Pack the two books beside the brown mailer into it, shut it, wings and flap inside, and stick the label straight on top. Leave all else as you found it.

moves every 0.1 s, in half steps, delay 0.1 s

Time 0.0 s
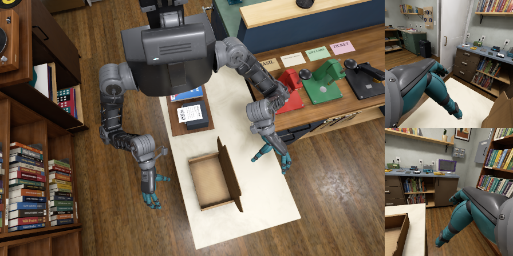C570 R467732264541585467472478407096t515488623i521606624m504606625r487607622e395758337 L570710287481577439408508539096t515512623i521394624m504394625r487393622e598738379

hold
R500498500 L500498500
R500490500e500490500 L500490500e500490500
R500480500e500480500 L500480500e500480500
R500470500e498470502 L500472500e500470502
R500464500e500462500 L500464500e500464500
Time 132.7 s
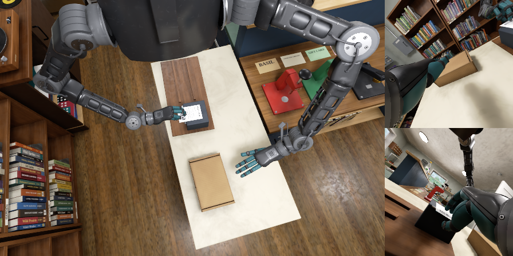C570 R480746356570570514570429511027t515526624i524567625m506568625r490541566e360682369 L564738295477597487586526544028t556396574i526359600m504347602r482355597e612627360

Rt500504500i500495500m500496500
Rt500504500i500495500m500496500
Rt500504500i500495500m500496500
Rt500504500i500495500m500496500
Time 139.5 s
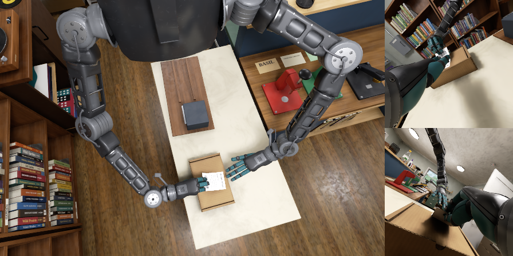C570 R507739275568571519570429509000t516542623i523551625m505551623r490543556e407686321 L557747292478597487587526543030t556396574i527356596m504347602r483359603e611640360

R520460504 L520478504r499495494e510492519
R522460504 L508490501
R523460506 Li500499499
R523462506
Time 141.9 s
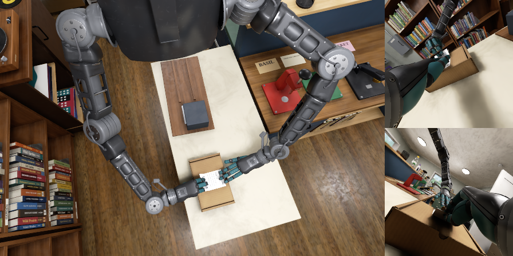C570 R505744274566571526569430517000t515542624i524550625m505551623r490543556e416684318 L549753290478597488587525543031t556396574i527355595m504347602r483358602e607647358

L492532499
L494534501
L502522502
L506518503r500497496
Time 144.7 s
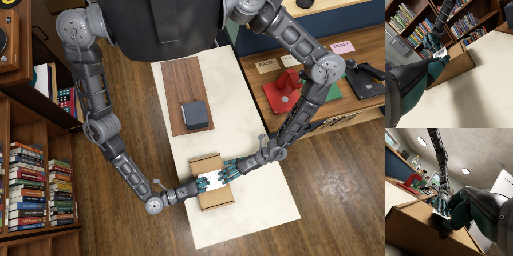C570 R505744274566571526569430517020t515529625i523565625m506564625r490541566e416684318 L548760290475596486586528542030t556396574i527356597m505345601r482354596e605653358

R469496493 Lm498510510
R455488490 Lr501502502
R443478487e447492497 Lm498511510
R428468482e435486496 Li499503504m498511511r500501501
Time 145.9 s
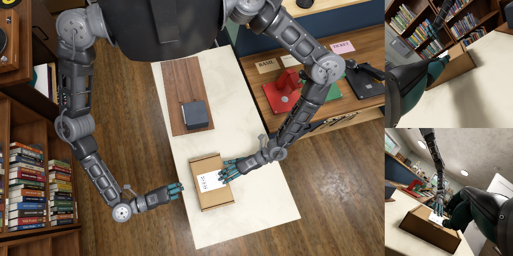C570 R479733268566571526569430516020t515529625i523565625m506564625r490541566e394679318 L548759290475596485586529542029t556396574i527357598m504347602r482356599e605653358

Rt500486500i500514500m500515500 L496508504i499502501r500500499
Rt500476500i500524500m500523500 L482502502i499501501r500500498
R500502502m500522500 L468500497r500499498
L453502494i500499500r501499497
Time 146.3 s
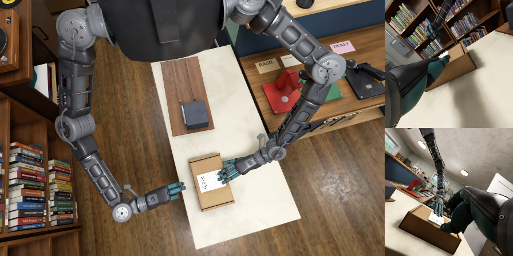C570 R479733268566571526569429516060t515509625i523585626m506584625r490541566e394679318 L545758289476596486586528543028t556396574i526358599m502349605r482357600e605653357

L445502493i501499499m501507507r500497495
L443504491i501499498m502506506
L443506491m502505505r499497496
L445508491i500499499m502505504
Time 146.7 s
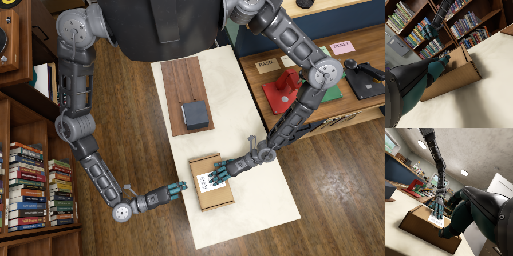C570 R479733268566571526569430516070t515505625i523589625m506589625r490541566e394680318 L534758287476596486586527543027t556396574i527357597m503350606r483357600e601654353

L457512490m502504504
L471518491m502503503r500497496
L496516496r500497497
L518512504m501504504
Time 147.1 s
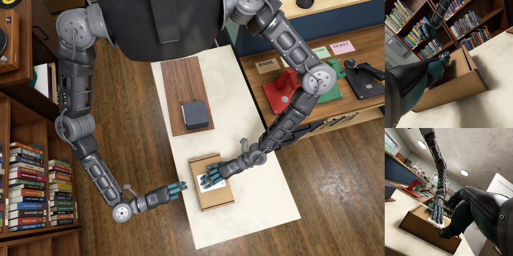C570 R479733268566571526569430516070t515505625i523589625m506589625r490541566e394679318 L528760285476596486586528543029t556396574i527357597m505347603r483356599e598657350

L537510509r500498498
L545508512r499499498
L545506512
L543506512
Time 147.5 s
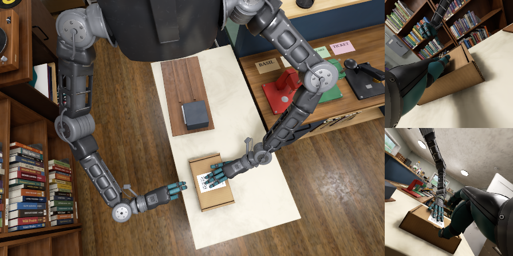C570 R479733268566571526569430516070t515505625i523589625m506589625r490541566e394679318 L535760286476596487586527542031t556396574i527356596m506345600r482354597e600656352

L545506510m499507507r500500499
L547508512i500501501m498507508r500501499
L545508512r500500498
L545508512r499501499
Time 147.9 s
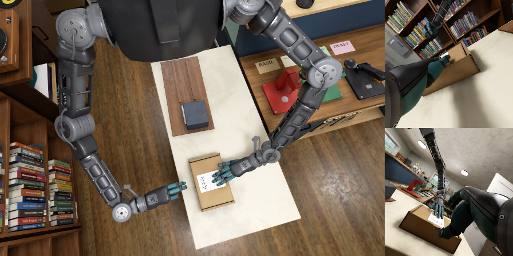C570 R479733268566571526569430516070t515505625i523589625m506589625r490541566e394679318 L544760288476596486586528542031t556396574i527356596m505345600r483355597e603654356

L545502512i500502502m498508509r499499497
L541494512r499499497
L535476511r499498495
L529458507r499497494
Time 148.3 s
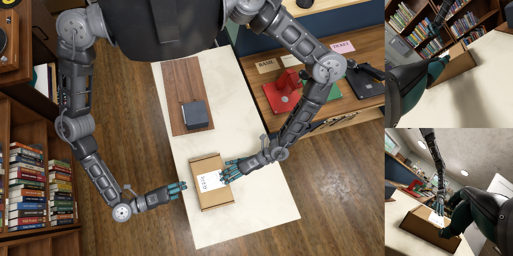C570 R479733268566571526569430516070t515505625i523589625m506589625r490541566e394680318 L552757290477596487586527543028t556396574i527358598m503350606r482355598e607651359

L539440511i500499499m500506506r500498497
L552428515m501496495
L564424518
L566426520m501494493r500499498
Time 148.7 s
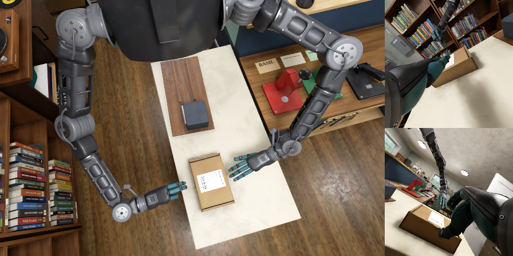C570 R479733268566571526569430516070t515505625i523589625m506589625r490541566e394679318 L560745293478597487587526543027t556396574i527357597m504352608r482356599e612642363

L558436517m500496496r500499498
R500500500 L543450514m500498498r500498497e516474543
L525470508e509492531
L510488503
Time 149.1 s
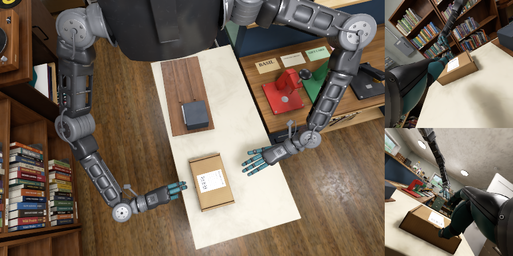C570 R479733268566571526569430516070t515505625i523589625m506589625r490541566e394679318 L571732296478597487587526543029t556396574i527357597m504347602r482357600e617633373

hold
hold
hold
hold
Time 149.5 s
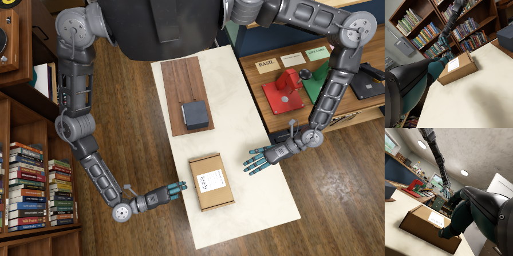C570 R479733268566571526569430516070t515505625i523589625m506589625r490541566e394679318 L572732297478597488587525543029t556396574i527357597m504347602r483357600e617633375

hold
hold
hold
hold
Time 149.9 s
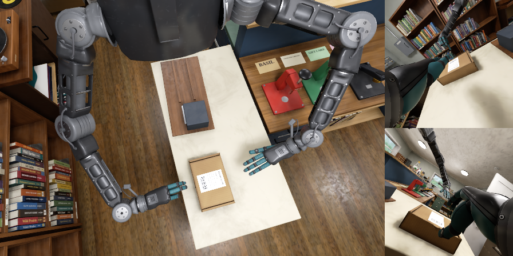C570 R479733268566571526569430516070t515505625i523589625m506589625r490541566e394679318 L572732296478597488587525543029t556396574i527357597m504347602r483357600e617633375

done
